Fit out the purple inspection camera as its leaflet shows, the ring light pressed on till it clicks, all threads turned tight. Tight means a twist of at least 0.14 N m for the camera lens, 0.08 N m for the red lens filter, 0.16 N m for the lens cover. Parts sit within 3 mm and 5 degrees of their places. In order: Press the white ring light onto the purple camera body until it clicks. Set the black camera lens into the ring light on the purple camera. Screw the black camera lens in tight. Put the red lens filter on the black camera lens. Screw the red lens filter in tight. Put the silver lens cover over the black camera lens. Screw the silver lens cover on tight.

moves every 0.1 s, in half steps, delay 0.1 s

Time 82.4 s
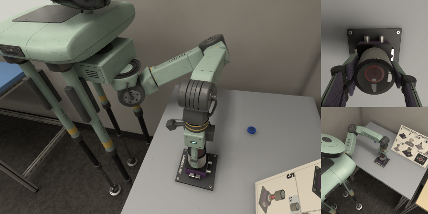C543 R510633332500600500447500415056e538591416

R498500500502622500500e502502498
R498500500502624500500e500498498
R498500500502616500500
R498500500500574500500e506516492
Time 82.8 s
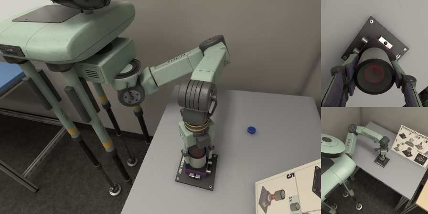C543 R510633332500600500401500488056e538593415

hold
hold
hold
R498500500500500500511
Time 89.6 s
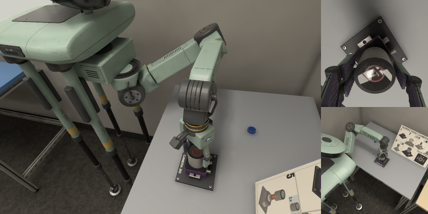C543 R509633332500600500574500433067e534583419

R500500500500382500500e498498498
R500500500502380500500e496492500
R500500500500382500500e498496500
R500500500500380498500e502504498
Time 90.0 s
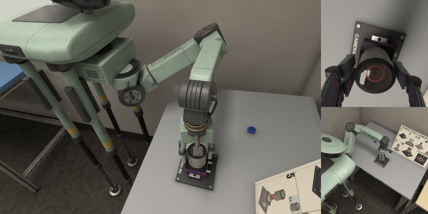C543 R509633332500600500599500513067e534582419

R500500500500382500500e500500500
R500500500500384500500e500500500
R500500500500388500481e500500500
R500500500500430500500e502504498
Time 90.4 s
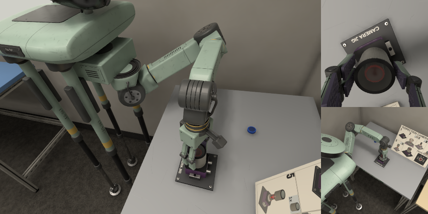C543 R509633332500600500556500583066e534582419

R500500500
hold
R498500500500508500500
R498500500500548500500
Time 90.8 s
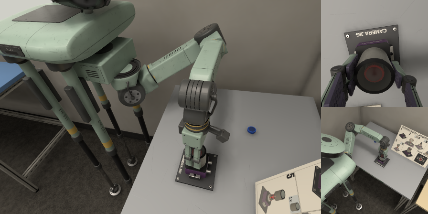C543 R510633332500600500547500588056e534583419

R498500500500592500500
R498500500500616502500
R498500498500620502500e512530490
R498500498500620502500e506516494
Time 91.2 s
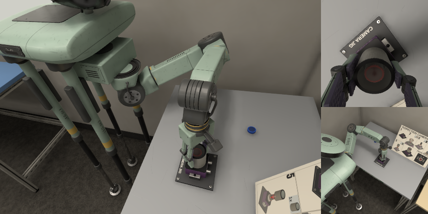C543 R510633332500600500594500533056e537590416

R498500500500620502500e502506498
R498500500500620502500e500500500
R498500500500622502500e500500500
R498500500500622502500e500500502
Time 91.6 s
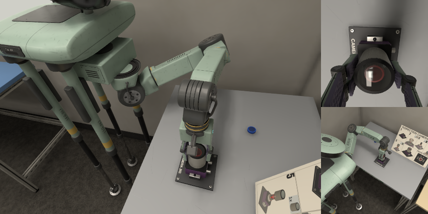C543 R510633332500600500587500450056e538591416

R498500500500622502500e502506498
R498500500500620502500e500500502
R498500500500620502500e500500498
R498500500500618502500e500500498
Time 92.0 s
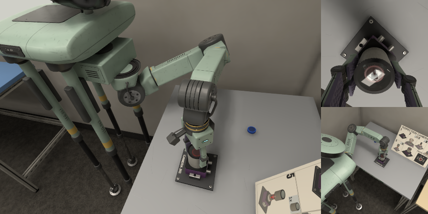C543 R510633332500600500518500402056e538591416

R498500500500620502500e500500502
R498500500500622500500e502506498
R498500500500618500500e498496500
R498500500500620500500e500500498
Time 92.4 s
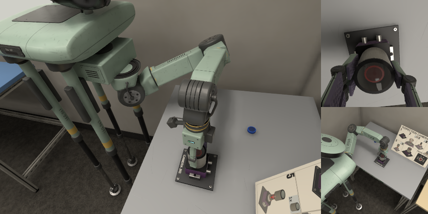C543 R510633332500600500436500423056e538591416

R498500502500616500500e498496500
R498500502500596500500
R498500502500572500500e504512494
R498500500500548500500
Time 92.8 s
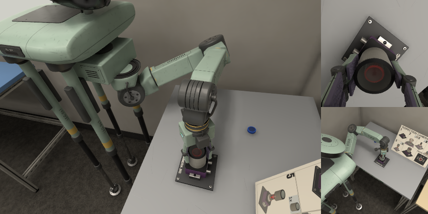C543 R510633332500600500402500481056e538592416

R498500500500534500500
R498500500500518500500
hold
hold
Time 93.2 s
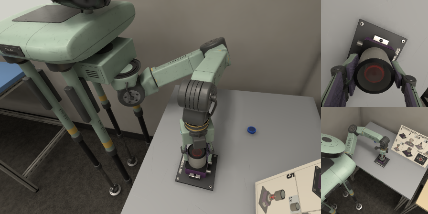C543 R510633332500600500400500495056e539594415

R498500502500502500520
R498498502
R500488500
R502476500
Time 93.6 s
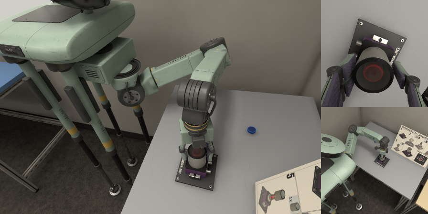C543 R509632332500600500400500496072e538594415

R500454500
R500436500496502496500
R502446498481500483500
R502466496463500469500
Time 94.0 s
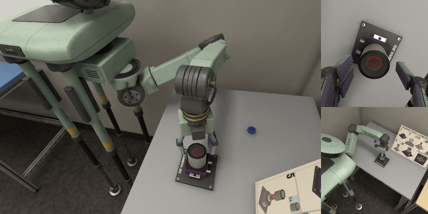C543 R510621332505600494400505496076e537589416

R504478496455500464500
R504478496451500462500
R504476496453500462500
R502478498455500464500
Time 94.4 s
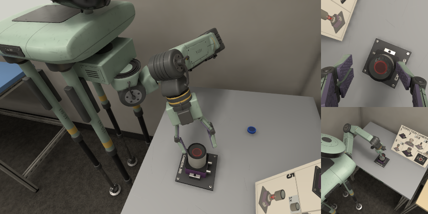C543 R510617331531587461405530490076e535590429

R502480498461500469500
R502484498469500475500
R502492498483500487500
R502498498
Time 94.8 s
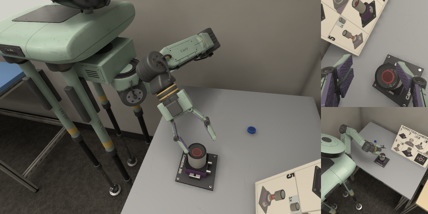C543 R510613331545569444412543482076e533594437

hold
R500500500500500500500
hold
hold
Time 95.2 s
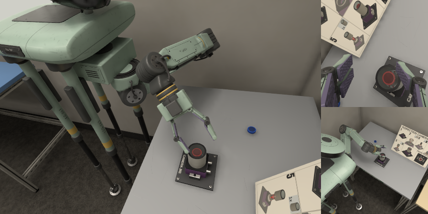C543 R511613331545569443412543482076e533594437

hold
hold
hold
hold
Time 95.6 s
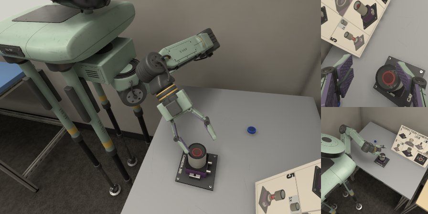C543 R511613331545569443412543482076e533594437

hold
hold
hold
hold
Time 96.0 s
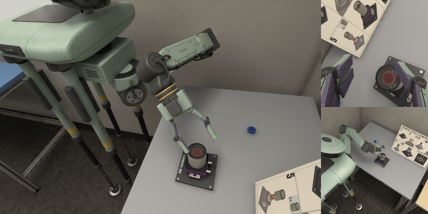C543 R511613331545569443412543482076e533594437

done
